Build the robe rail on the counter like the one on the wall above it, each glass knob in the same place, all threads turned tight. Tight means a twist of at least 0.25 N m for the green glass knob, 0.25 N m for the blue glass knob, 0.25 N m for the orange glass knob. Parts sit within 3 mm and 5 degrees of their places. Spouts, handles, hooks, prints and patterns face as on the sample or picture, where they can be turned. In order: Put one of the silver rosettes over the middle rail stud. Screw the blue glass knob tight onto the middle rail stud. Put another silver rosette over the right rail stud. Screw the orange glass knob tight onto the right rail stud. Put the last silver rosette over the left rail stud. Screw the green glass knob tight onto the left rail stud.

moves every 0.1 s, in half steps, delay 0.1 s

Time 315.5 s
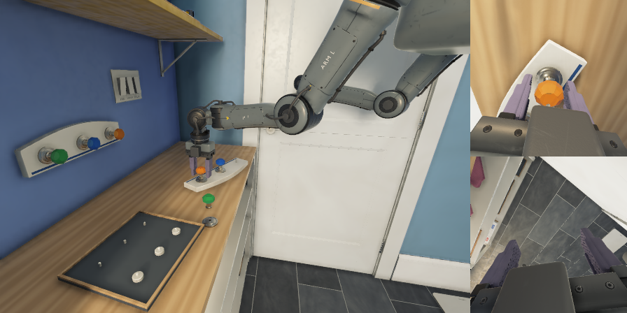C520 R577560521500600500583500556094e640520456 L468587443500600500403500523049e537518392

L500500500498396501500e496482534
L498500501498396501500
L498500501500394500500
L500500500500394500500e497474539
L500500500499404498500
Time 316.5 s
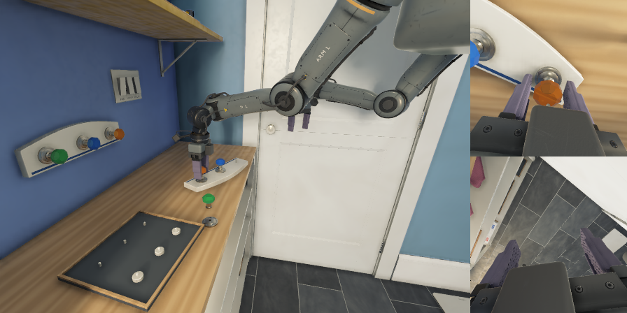C520 R577560521500600500583500556094e640519456 L468587443500600500470500405049e536509408

hold
hold
hold
hold
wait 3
L500502500500546500500
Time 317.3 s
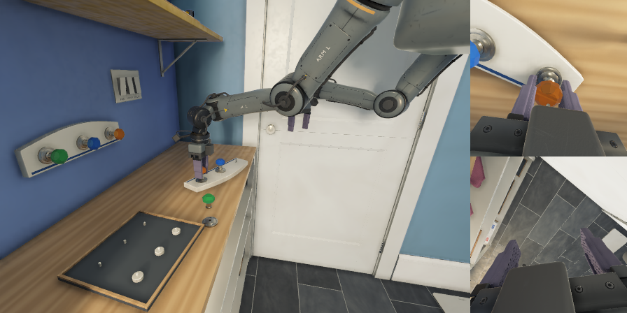C520 R577560521500600500583500556094e639519456 L468587443500600500470500405036e536509408

L500504500500592500500e501526465
L499506498500608500500
L502506499500608500500
L503508498500608500500
L503510498500608500500
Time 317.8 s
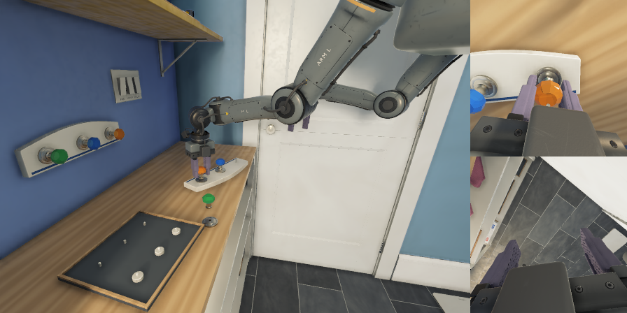C520 R577560521500600500583500556094e639520456 L468587443500600500413500451036e537514400

L505510497500608500500
L505512497500610500500
L507514496500610500500
L507516496500608500500
L509516495498608501500
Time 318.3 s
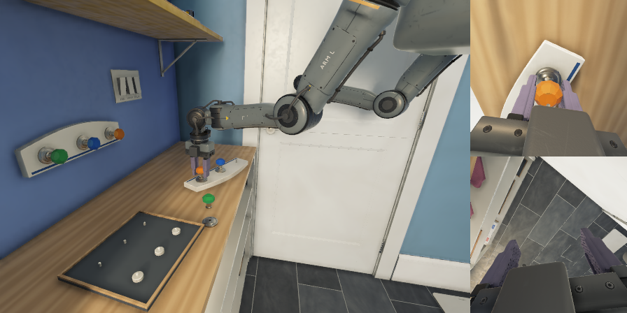C520 R577560521500600500583500556094e639520456 L468587443500600500408500540036e537519390

L509518492498608501500
L509520492498608501500
L509522492498608501500
L511522491498610501500
L511524491498610501500
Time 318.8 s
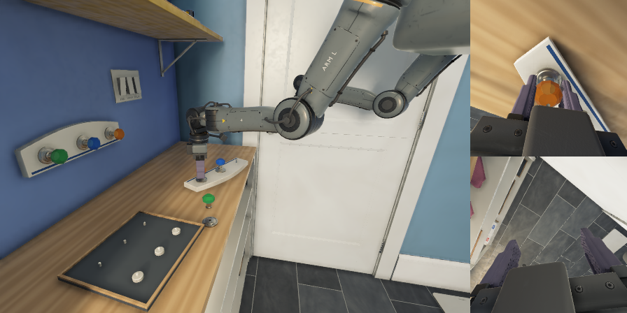C520 R577560521500600500583500556094e639520456 L467587444500600500497500600036e536520385

L512526489497608499500
L512526489497608499500e478496482
L512528489497608499500
L511528487498608501500
L511528487498608501500
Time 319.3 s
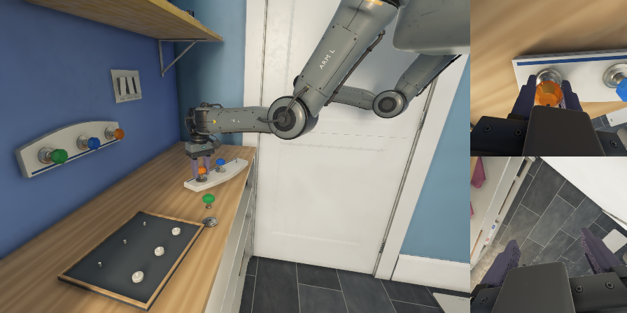C520 R577560521500600500583500556094e640520456 L468587444500600501578500562036e532519383

L511528487498608501500
L511528487498608501500
L509528488498608501500
L509528488498610501500
L508528486498606501500
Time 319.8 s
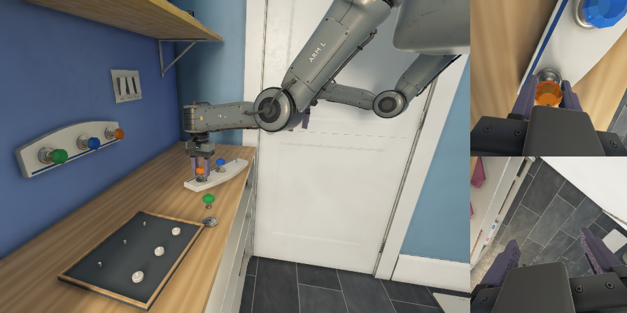C520 R577560521500600500583500556094e640520456 L468587444501600501590500456036e523515382

L508528486499594503500
L506528487499582503500
L506528487498564501500
L507528489498546501500
L507528489498526501500
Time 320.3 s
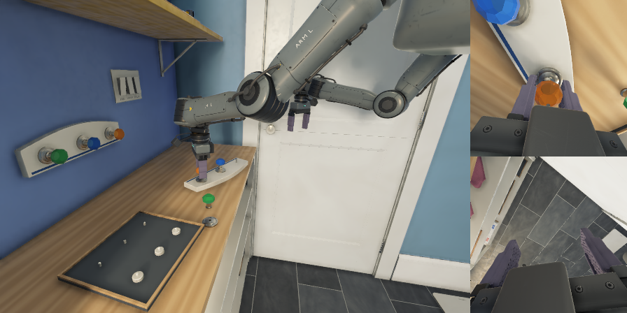C520 R577560521500600500583500556094e640520456 L468587444500600500528500404037e513509380

hold
hold
L504514491499498498513
L502504495
L500500496
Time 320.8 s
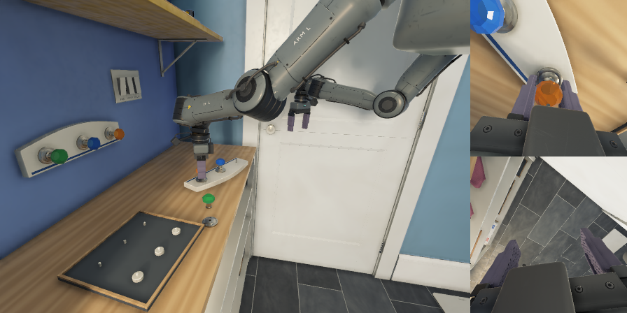C520 R577560521500600500583500556094e639520456 L468587444500600500517500402036e512508380

hold
hold
hold
hold
hold
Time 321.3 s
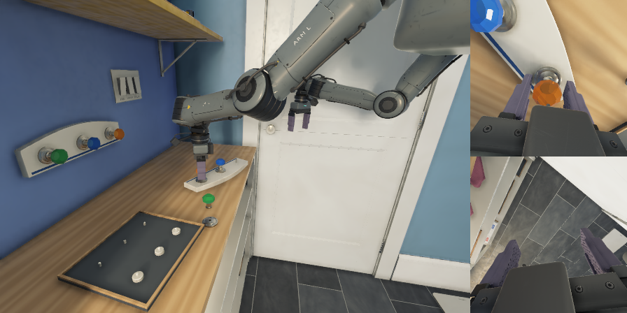C520 R577560521500600500583500556094e639520456 L468587443500600500518500402049e511508380

hold
L500500500500456500500
L500500500500412500500
L503502501500396500500e541528504
L500502500498394501500
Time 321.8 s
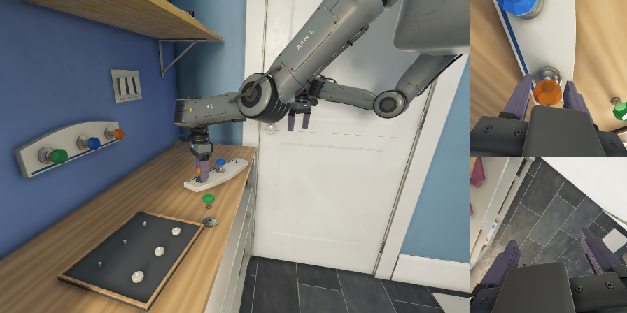C520 R577560521500600500583500556094e639520456 L468587443500600500557500418049e514510381

L500502500498396501500
L498500501501396502500
L500500500501396502500
L502502499500396500500
L500500500500396500500
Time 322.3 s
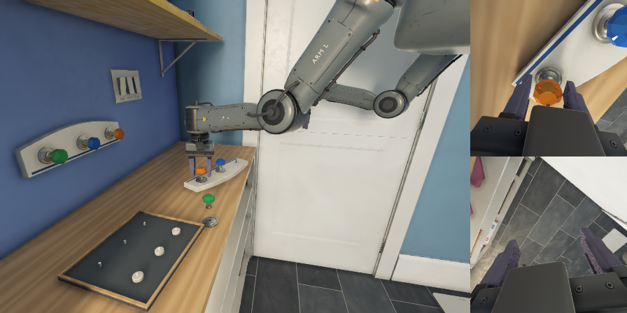C520 R577560521500600500583500556094e639520456 L468587443500600500600500505049e525516382

L500500500500396500500
L500500500500396500500
L500500500498396501500
L500500500498394501500
L500502500501394502500
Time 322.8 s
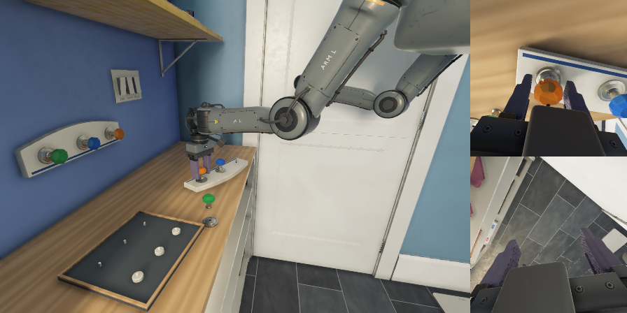C520 R577560521500600500583500556094e639520456 L468587443500600500549500587049e533520383

L500502500501396502500
L500500500500396500500
L499498503500396500500
L498500501498396501500
L500500500498396501500
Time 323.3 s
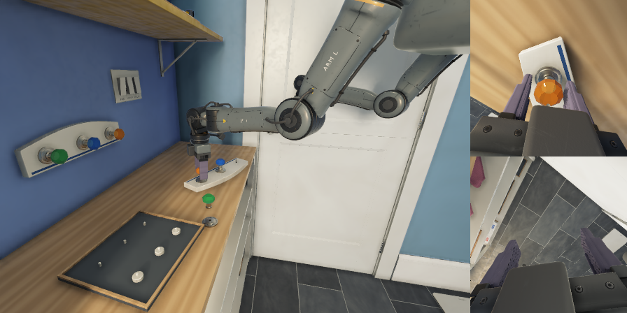C520 R577560521500600500583500556094e639520456 L468587443500600500452500588049e537520386

L500500500500396500500
L500500500500396500500
L498500501500396500500
L500500500498396501500
L500500500498396501500e497488527
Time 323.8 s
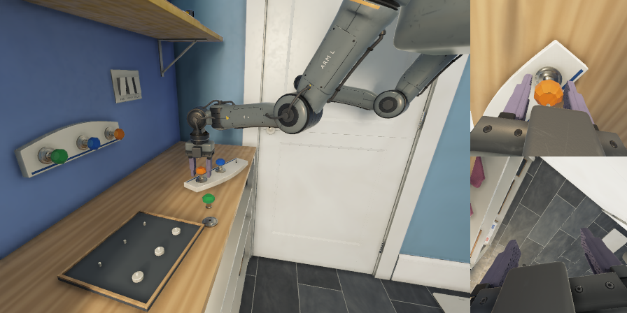C520 R577560521500600500583500556094e640520456 L468587443500600500400500506049e537518392

L500500500500396500500
L499500498500394500500
L500500500500396500500
L500500500498404501500
L502500499497440499500
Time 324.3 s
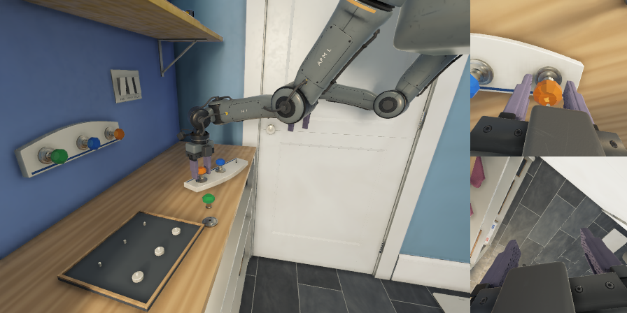C520 R577560521500600500583500556094e639520456 L468587443500600501441500419049e537513402

L500500500
L500502500500498500500
L500500500
hold
L500500500500502500477
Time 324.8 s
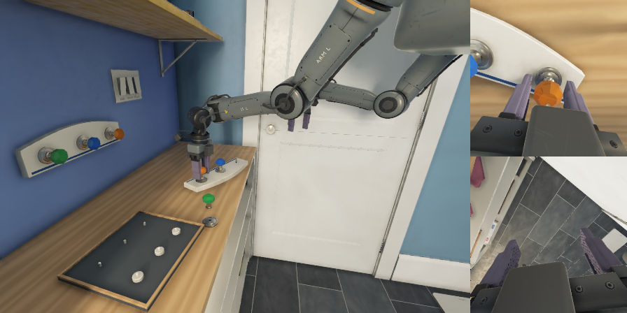C520 R577560521500600500583500556094e639520456 L468587443500600500457500410049e536511405

hold
hold
hold
hold
hold
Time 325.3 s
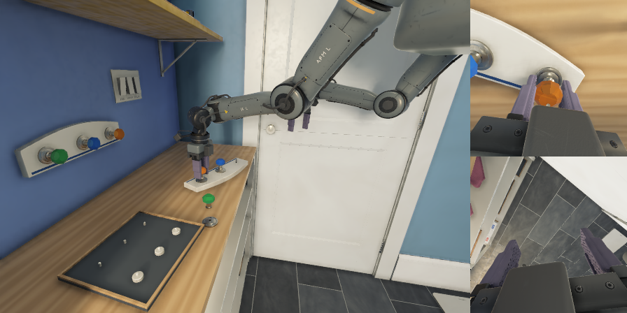C520 R577560521500600500583500556094e639520456 L468587443500600500456500410037e536511405

hold
hold
L500502500500542500500e501514477
L500502500500586500500
L501504497500602500500
L501506497500604500500
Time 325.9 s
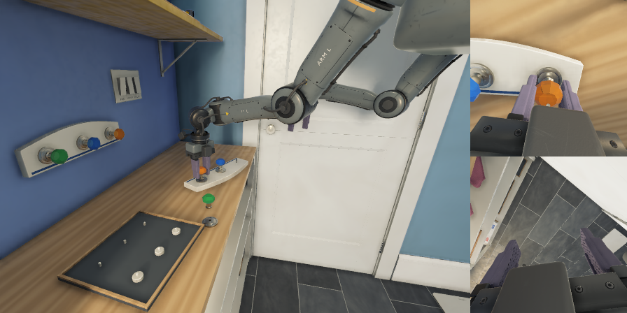C520 R577560521500600500583500556094e639520456 L468587443500600500424500435036e537513401

L502506496500604500500
L502508496500602500500
L503510498500602500500
L505512497500604500500
L504512495500604500500
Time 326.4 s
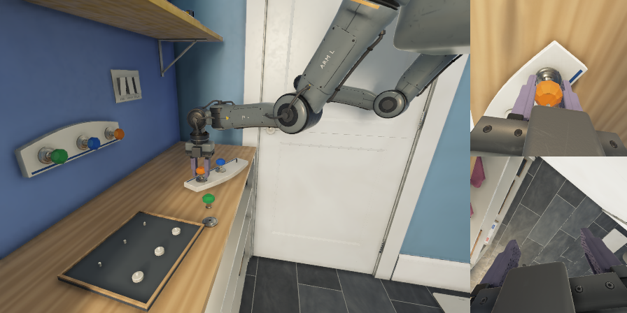C520 R577560521500600500583500556094e639519456 L468587443500600500404500527036e537518392

L506514494500604500500
L506516494500604500500
L508516493500602500500
L508518493500602500500
L509520492500604500500
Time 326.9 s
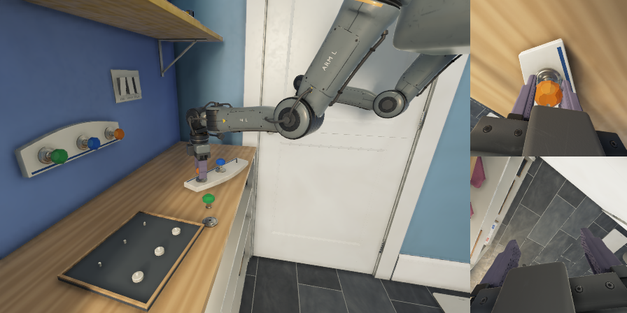C520 R577560521500600500583500556094e639520456 L468587443500600500468500595036e537520386

L509522492500604500500
L511522491500604500500
L510524490500602500500
L510526490500602500500e477496483
L510526490500604500500
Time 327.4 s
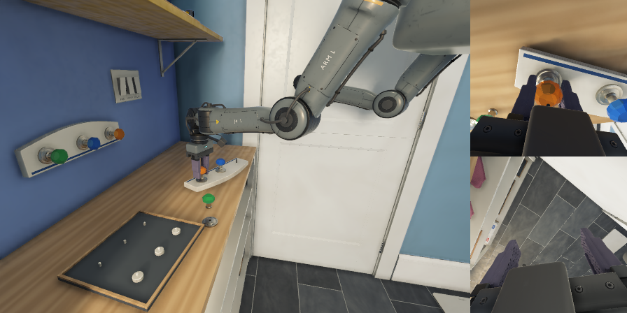C520 R577560521500600500583500556094e640520456 L468588444500600500561500579036e534520383

L510526490498604501500
L509526488498604501500
L509526488498602501500
L509526488498602501500
L509526488498604501500
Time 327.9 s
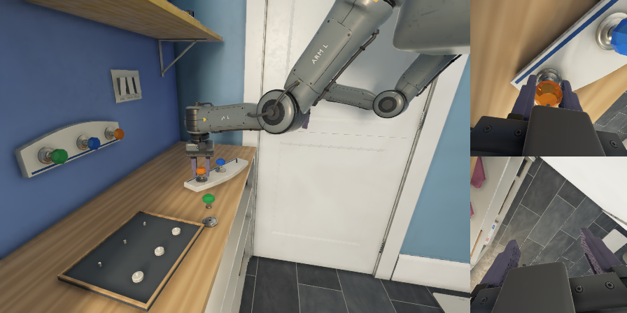C520 R577560521500600500583500556094e640520456 L468588444500600501600500503036e526517382

L509526488498604501500
L507526489498602501500
L507526489498602501500
L507526489498604501500
L507526489498604501500
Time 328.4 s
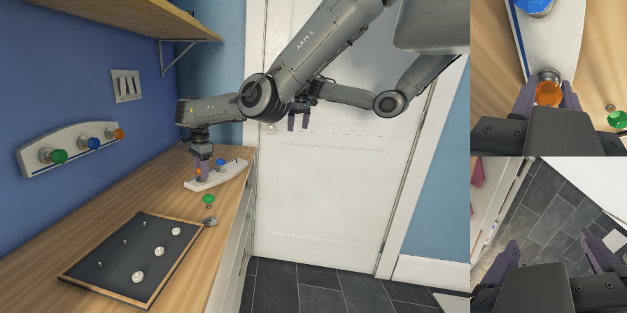C520 R577560521500600500583500556094e640520456 L468588444500600500550500414036e514510381

L507526489500602500500
L507526489500594500500e483488491
L506526490498582501500e489492493
L506526490498566501500
L506526490498548501500
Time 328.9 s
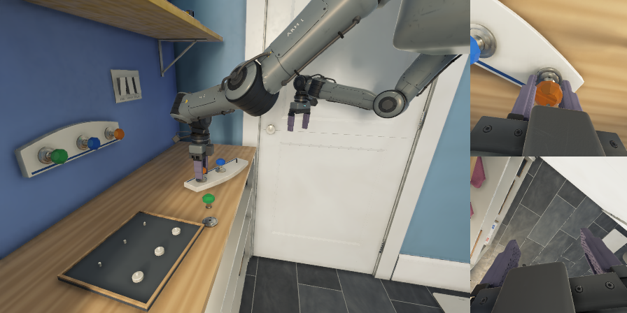C520 R577560521500600500583500556094e640519456 L468588443500600501469500405036e507504380

L507526492497528499500
hold
hold
L507526492497530499500
L507524492497556499500
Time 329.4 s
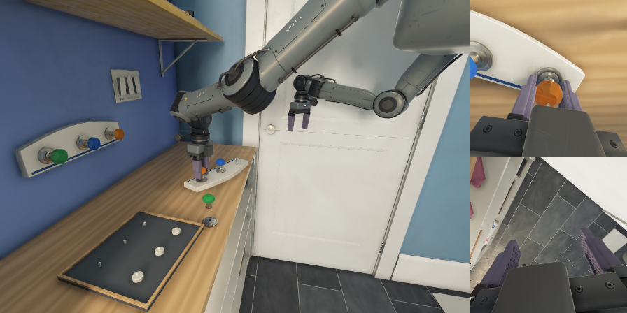C520 R577560521500600500583500556094e639520456 L468588443500600501452500412036e506503379

L507524492497564499500
L507524492497560499500
L507524492498540501500
hold
hold
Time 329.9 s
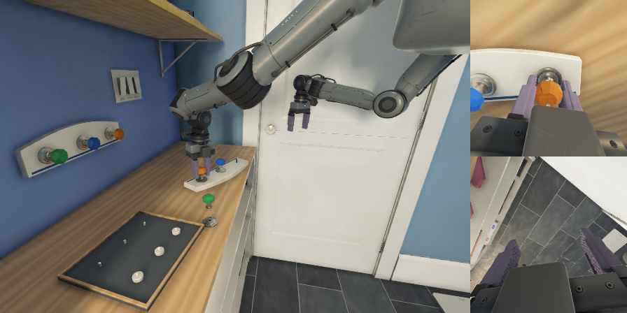C520 R577560521500600500583500556094e639520456 L468588443500600501420500441036e503500379

L504512495497506499516
L501500497
L501498497
L500498500
hold
